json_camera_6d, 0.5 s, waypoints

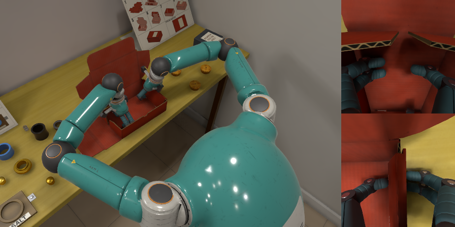R -103 -86 1192, -28 38 88, 72 -52 46, 28, tips 0 -25 129, 12 20 130, -12 20 131. L -203 30 1098, -1 58 82, -67 -61 42, 42, tips 0 30 130, 12 -29 129, -12 -29 130. Base. Camera 883, 5 -63 -78
{"right": {"position": [-0.103, -0.086, 1.192], "rotation": [-0.632, -0.764, 0.133, 0.723, -0.518, 0.456], "gripper": 0.028, "thumb": [0.000, -0.025, 0.129], "index": [0.012, 0.020, 0.130], "middle": [-0.012, 0.020, 0.131]}, "left": {"position": [-0.203, 0.030, 1.098], "rotation": [-0.739, 0.547, -0.392, -0.673, -0.608, 0.420], "gripper": 0.042, "thumb": [0.000, 0.030, 0.130], "index": [0.012, -0.029, 0.129], "middle": [-0.012, -0.029, 0.130]}, "base": [0.000, 0.000, 0.000]}

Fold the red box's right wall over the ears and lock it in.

{"right": {"position": [-0.105, -0.087, 1.194], "rotation": [-0.632, -0.763, 0.135, 0.723, -0.518, 0.457], "gripper": 0.017, "thumb": [0.000, -0.022, 0.128], "index": [0.012, 0.012, 0.130], "middle": [-0.012, 0.010, 0.131]}, "left": {"position": [-0.206, 0.043, 1.115], "rotation": [-0.740, 0.549, -0.389, -0.672, -0.617, 0.410], "gripper": 0.052, "thumb": [0.000, 0.031, 0.130], "index": [0.012, -0.036, 0.140], "middle": [-0.012, -0.039, 0.134]}, "base": [0.000, 0.000, 0.000]}
